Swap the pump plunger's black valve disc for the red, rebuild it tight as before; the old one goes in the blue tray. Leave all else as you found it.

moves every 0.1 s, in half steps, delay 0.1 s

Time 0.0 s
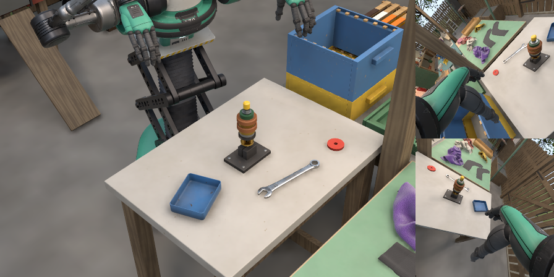C540 R444707595500600500549500413096t515488623i521606624m504606625r487607622l472604602e365709637 L545709622500600500452499588096t515512623i521394624m504394625r487393622l472396602e569700712

hold
R499492501 L499492501e500504494
R499476504e504492496 L499476504e493508487
R497458506499500499500e510480496 L499458504499500499500e487498484
R499446504e511468497 L499444504e482486484
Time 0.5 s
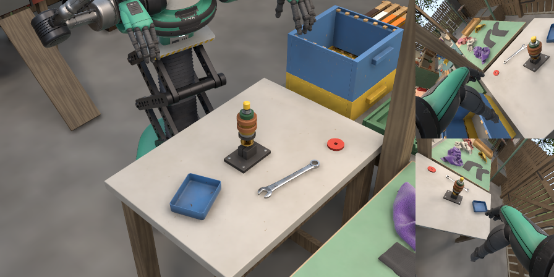C540 R444704596501600500549499413096t515488623i521606624m504606625r487607622l472604602e366708636 L545706622500600500452500588096t515512623i521394624m504394625r487393622l472396602e568701710

R499444504e514462497 L499444504e479480484
R499450501e511462500 L499450501e480478489
R501462499e506466503 L500464497e483478491
R503470497e506470503 L503470497e486482494
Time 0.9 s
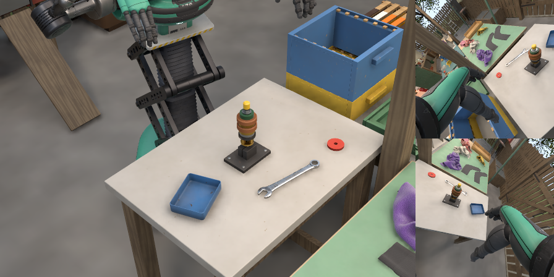C540 R443692596501600499548499413096t515488623i521606624m504606625r487607622l472604602e369701636 L545694623500600500452501588096t515512623i521394624m504394625r487393622l472396602e564697707

R503468497e507472501 L501470499e484484493
R500468497e506470503 L501470499e482486490
R501478499e500472506 L500480497501500501500e482492493
R501494499501500501500e500486503 L501496499e486504491
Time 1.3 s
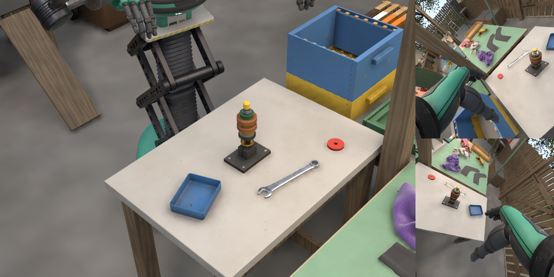C540 R444686596501600499548499413096t515488623i521606624m504606625r487607622l472604602e370694636 L545688623500600500452500588096t515512623i521394624m504394625r487393622l472396602e561693705

R501502499e503498500 Le493510493
L501506499
hold
hold
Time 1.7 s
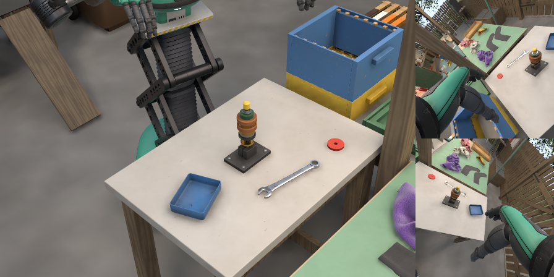C540 R444686595500600500549500413096t515488623i521606624m504606625r487607622l472604602e370693637 L546688622499600500452499588096t515512623i521394624m504394625r487393622l472396602e559694704

hold
B503495502
B507488505
B512480508
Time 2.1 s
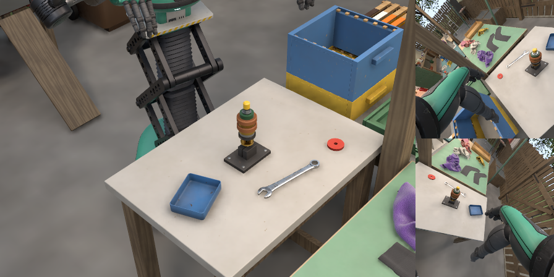C540 R444685595500600500549500413096t515488623i521606624m504606625r487607622l472604602e370693636 L546688622499600500452500588096t515512623i521394624m504394625r487393622l472396602e558694704

B517472511
B522464515
B526459518
B530453520
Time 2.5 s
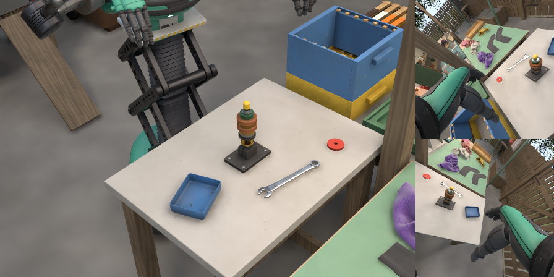C540 R442686581500600500552500415096t515488623i521606624m504606625r487607622l472604602e367693622 L542688612500600500449500586096t515512623i521394624m504394625r487393622l472396602e553694696

B533448521
B535444523
B536442524
B538440525
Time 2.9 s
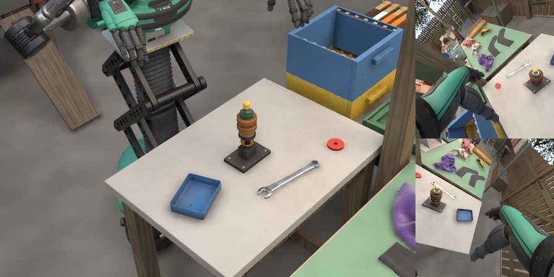C540 R439686557500600500557500418096t515488623i521606624m504606625r487607622l472604602e362693594 L537688595500600500443500582096t515512623i521394624m504394625r487393622l472396602e543694680

B538440525
B538441525
B536443524
B534446523
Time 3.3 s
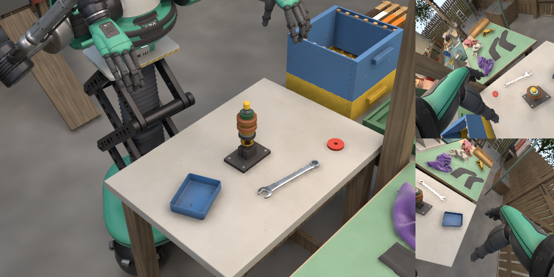C540 R438686530500600500563500423096t515488623i521606624m504606625r487607622l472604602e359693562 L534688575500600500437500578096t515512623i521394624m504394625r487393622l472396602e533694660

B531450521
B528455519
B524461516
B520467513
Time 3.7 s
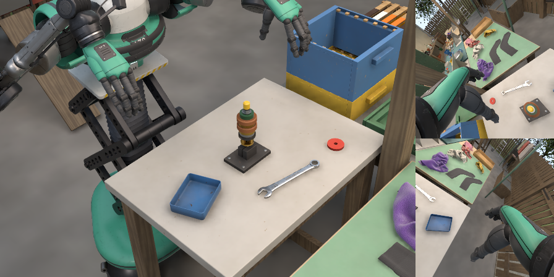C540 R439686508500600500568500427096t515488623i521606624m504606625r487607622l472604602e358693534 L531688559500600500433499574096t515512623i521394624m504394625r487393622l472396602e526694643

B516475510
B511483508
B505491504
hold
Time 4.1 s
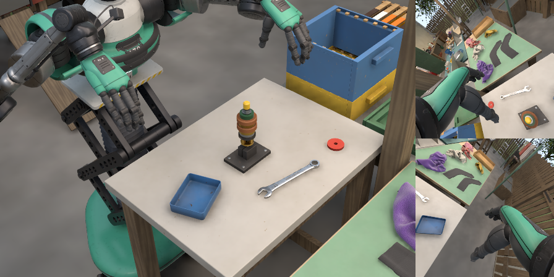C540 R440686498500600500570500429096t515488623i521606624m504606625r487607622l472604602e358693520 L531688551500600501431499572096t515512623i521394624m504394625r487393622l472396602e522694634

hold
hold
hold
hold
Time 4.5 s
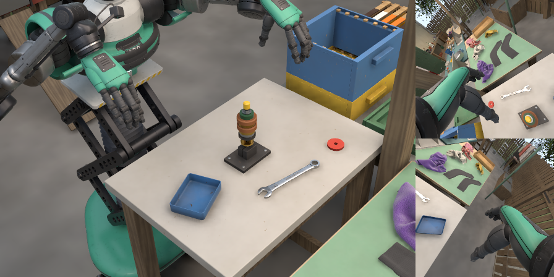C540 R440686499500600500570500429096t515488623i521606624m504606625r487607622l472604602e358693519 L531688552500600500431500572096t515512623i521394624m504394625r487393622l472396602e522694634

hold
hold
hold
Lm500502500
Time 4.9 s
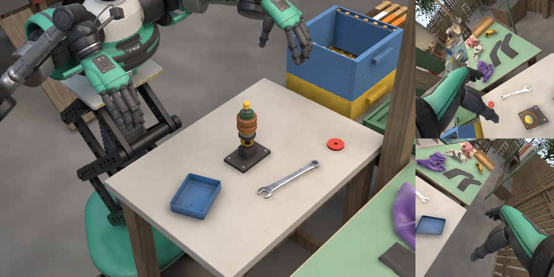C540 R440686499500600500570500429096t515488623i521606624m504606625r487607622l472604602e358693519 L531688551500600500431500572096t515512623i521394624m504394625r487393622l472396602e522694634

Li498500500m500519499r500511501l500502501
Li496500500m500544485r500542494l502524507
Li495500500m501556462r502564467l506554496
Lm502543456r503553448l507562468
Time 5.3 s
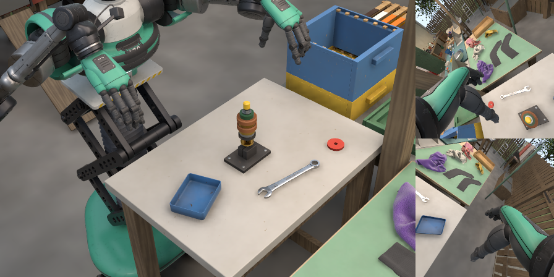C540 R440686498500600500570500429096t515488623i521606624m504606625r487607622l472604602e358693519 L531688551500600500431500572087t515512623i518395624m504426619r487420621l473409608e522694634

Li498500500m502520467r502525452l504540454
Lm501505486l502514464
Lm501502493
Lm500500495r500500498l501500497
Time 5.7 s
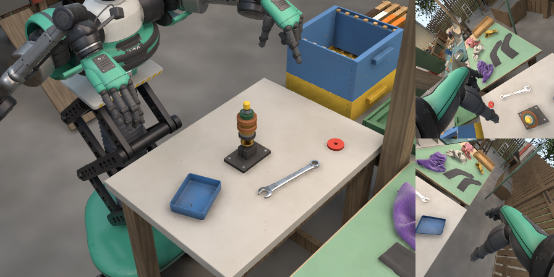C540 R440686499500600500570500429096t515488623i521606624m504606625r487607622l472604602e358693519 L531688551500600500431500572071t515512623i516395624m506457579r490460568l478462565e522694634

Lr500500499l501500498
Ri501500500r500489501l500498501 Ll501500498
Ri502500500m501500500r500458494l502476507
Rm502500500r502436467l506446496 Ll500500498
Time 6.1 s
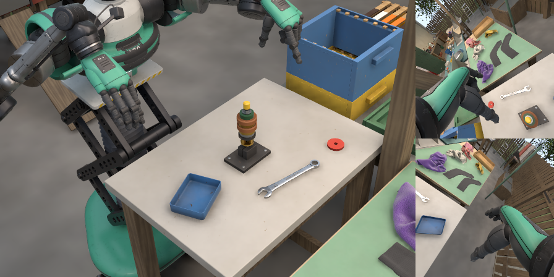C540 R440686499500600500570500429096t515488623i522605624m504606625r487601622l472603603e358693519 L531688551500600500431500572072t515512623i516395624m506457574r490460566l479462562e522694634

Ri502500500m502500500r503447447l507438468
Rr502475452l504460454
Rl502486464 Ll500499499
hold
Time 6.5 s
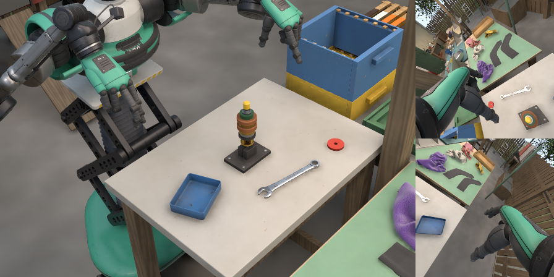C540 R440686499500600500570500428096t515488623i524605624m506606625r490540570l478538570e358693519 L531688551500600500431500572072t515512623i516395624m506457574r490460566l479462561e522694634

Ri500498501r500500498l501501493
R514506514500496500500t500506501i500491501m500494500 L506508511499502501500t500494501i500505501
R535518533500488500500t500511501i500486501m500488500 L517520528497506506500t500489501i500511501e520512543
R555526550500482500500t500511501i500488500m500488500 L528530540494508508500t500488501i500511501e525520560
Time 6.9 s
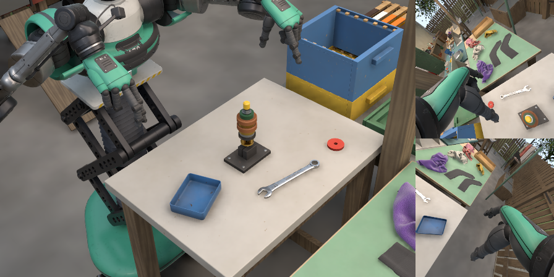C540 R442687500500600500571500430095t515491624i524599626m506603625r490540567l479539560e359693519 L531689553499600499432500573067t515509624i516398625m506457574r490460566l478461560e523695635

R566528558500480500500t500512500i500490499m500488500 L531532545494510508500t500487500i500512500e522528562
R567530560500480500500t500513500i500489500m500488500 L529532544494510508500t499487500i499513500
R565532560500480500500t500513500i500488500m500488500 L528532543494510508500t499487500i499513500
R565532560501478499500t500513500i500487500m500488500 L527534541496510510500t500486500i500513500
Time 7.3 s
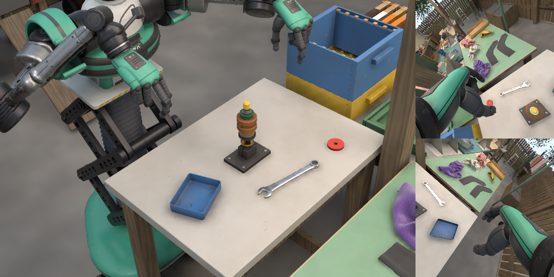C540 R456693512500600500581500441064t515506624i524584625m506587625r490540567l479539559e366694517 L538696562493600496437499578043t515493624i515414625m506457574r490460566l478461560e527700647

R565532560501478499500t500512500i500489500m500488500 L527532544496510510500t500488500i500512500
R566532561501478499500t500510500i500495500m500489500 L528532545494510508500t500490500i500505500
R566530561500480500500t500502500i500496500m500495500 L529532544494510508500t500499500i500505500
R565532560500480500500t500502500m500497500 L528534543494510508500t500499500
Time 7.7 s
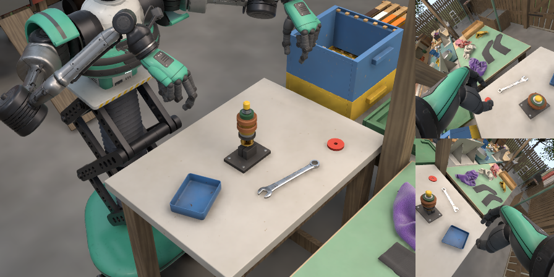C540 R470700525500600501589500455038t515520624i524573625m506573625r490540567l479539559e377697516 L543703571486599492443498582023t515479624i515426625m506457574r490460566l478461560e529707659

R565532560501480499500t500501500m500498500r500500499 L528532543496510510500t501498500i501504500
R565532560500478497500t501512498i499494499m500493498r500500497l500500498 L527532544496510510500t502484497i502515497m500500498r500500497l501500498
R565530560499478499500t500501500i500499500m500499500r500500499l500499500 L528532543494508508500t501498500i500502500m500500501r500500499l501500500
R565530560500480500500t500500501i500501500l500500501 L528534543494508508500t501489498i501511498m500500499r500500498l500500498
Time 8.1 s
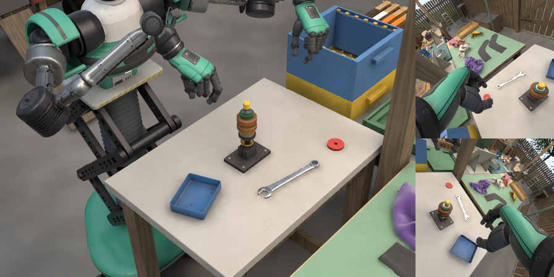C540 R484707538500600500595500469028t515525624i523569625m506569625r490540565l479539558e389699517 L549710580478597490449497586012t516472623i516435624m506457573r490460565l479461559e528712669

R567532560501480499500t499496501r500500501 L527534544494510508500t499507501i498492501m500500501r500500501l500500501
R566532558500478497500 L527532544494510508500i499494501r500500501
R565532560500478497500m500501500 L528532543496510507500m500500501
R565532560501480499500 L528532543497510508500
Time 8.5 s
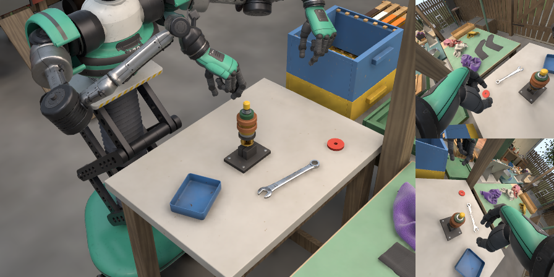C540 R498714550500600500599500484033t515522625i524571625m506571625r490540566l478539560e402701520 L555717589472595488455498589017t515476624i515430625m506457574r490460566l479461559e527716679

R563532558501480499500 L528534543496510510500
R551536546499484499500 L527534541494510508500
R531544528499490499500 L527534541494510508500
R513536513 L525530540494510508500
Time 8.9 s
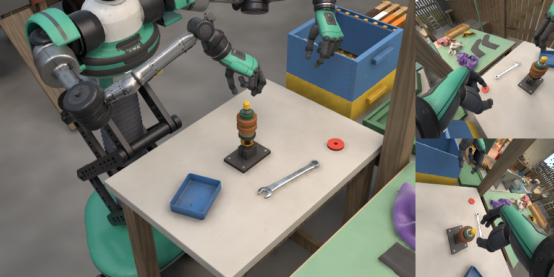C540 R510721561500600500600500497034t515522624i524571625m506571625r490540566l478539560e414703526 L561724597465593487462499593020t515478624i515429625m506457574r490460566l479461560e525718685

R504518504501498499500 L522526537496508507500
R500504500 L514518526497506506500
L507510513
hold
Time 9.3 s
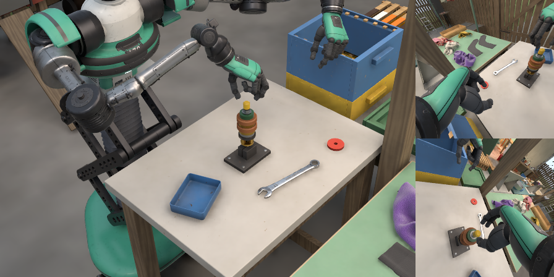C540 R512725562500600501600500499034t515522625i524571625m506571625r490540566l478539560e415705526 L565729604460590486467500594020t515478624i515429625m506457574r490460566l479461560e523719688

hold
hold
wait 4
R499516501 L499498499
R499532501499500499500
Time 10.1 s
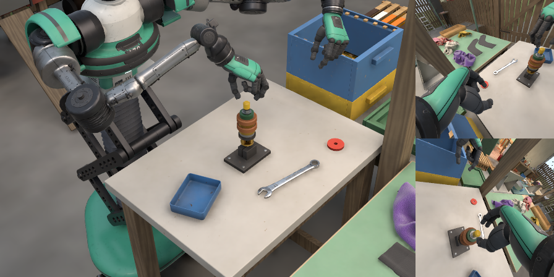C540 R512725562500600501600500499034t515522624i524571625m506571625r490540566l478539560e415705526 L565729604460590486467500594020t515478624i515429625m506457574r490460566l479461560e523719688

R499538501
R499532501
R499522501
hold
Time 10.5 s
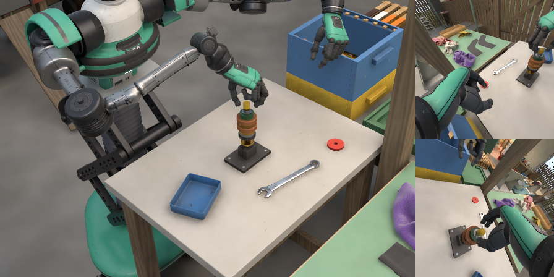C540 R511732562501600501600499499034t515522625i524571625m506571625r490540566l478539560e413709526 L565729604460590486467500594020t515478624i515429625m506457574r490460566l479461560e524719688

hold
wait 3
R499498499
hold
hold
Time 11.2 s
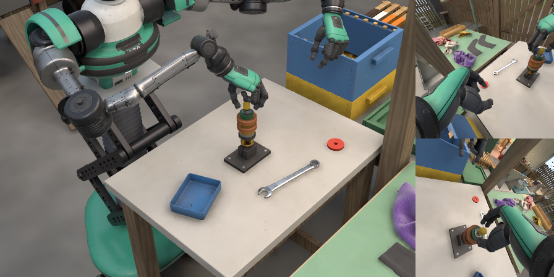C540 R511733562501600501600499499034t515522625i524571625m506571625r490540566l478539560e413709526 L565729604460590486467500594020t515478624i515429625m506457574r490460566l479461560e524719688

R500500500
hold
Rt500503500i500498500m500497500
Rt500506500i500496500m500495500
Ri500496500
Rt500505500i500496500m500495500
Rt500505500i500496500m500495500
Ri500496500m500495500
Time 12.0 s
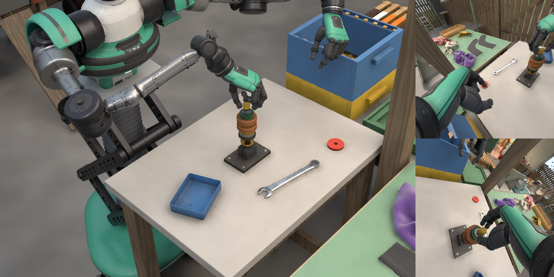C540 R511733562501600501600499499023t515528625i524567625m506566625r490540566l478539560e413709526 L565729604460590486467500594020t515478624i515429625m506457574r490460566l479461560e524719688

Rt500504500i500496500m500495500
Rt500499500i500496500m500495500
Rt500499500i500496500m500495500
Ri500495500m500495500
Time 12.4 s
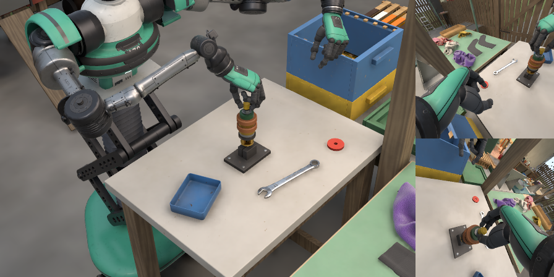C540 R511733562501600501600499499015t515531625i524562625m506560625r490540566l478539560e413709526 L565729604460590486467500594020t515478624i515429625m506457574r490460566l479461560e524719688

Ri500495500m500499500
Ri500495500
Rt501508498i499498499m500496498
Rt502518495i498493497m500491496r500501498l501500498
Rt502523492i498490496m500488495r500500497
Ri498490496l501500497
Ri498490496m499489495r500500497l501500497
Rr500500497
